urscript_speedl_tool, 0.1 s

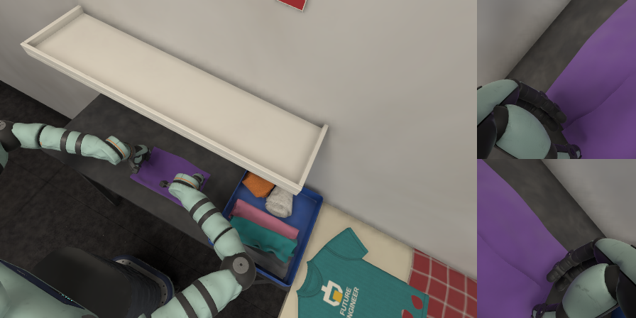R -60 932 337, -8 99 -15, 46 16 87, 27, tips 13 19 105, 18 59 105, 3 59 105. L -267 932 439, -8 99 -15, -45 -16 -88, 27, tips 13 -20 105, 18 -59 106, 3 -59 106. Base. Camera 1776, 10 89 45, 99 -12 0

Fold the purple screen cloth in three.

speedl(in_tool([0.001, -0.096, 0.009, -0.23, -0.01, 0.00]), a=5) # right
rq_move(152) # right
set_thumb([0.000, 0.000, 0.000]) # right
set_index([0.000, 0.000, 0.000]) # right
set_middle([0.000, 0.000, 0.000]) # right
speedl(in_tool([0.002, 0.092, 0.013, 0.23, 0.01, 0.00]), a=5) # left
rq_move(152) # left
set_thumb([0.000, 0.000, 0.000]) # left
set_index([0.000, 0.000, 0.000]) # left
set_middle([0.000, 0.000, 0.000]) # left
set_base([0.000, 0.000, 0.00])
